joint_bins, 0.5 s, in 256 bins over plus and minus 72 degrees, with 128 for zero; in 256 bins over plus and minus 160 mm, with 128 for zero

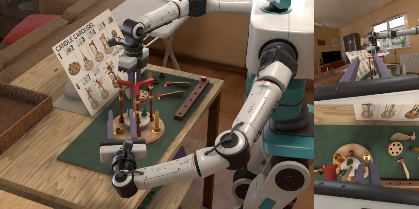R joints 91 -4 -93 54 -87 88 -102, 531 45 119, -1 1 -100, -35 -94 0, 12. L joints 35 63 -46 57 -1 90 -108, 497 354 233, 29 -93 22, -96 -30 0, 50. Torso joints 363. Base. Camera 119 1633 1109, 17 -83 -53, -98 -20 0

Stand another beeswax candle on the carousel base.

126 128 127 128 127 126 128 16 128 128 128 128 128 128 128 100 128 128 128 128
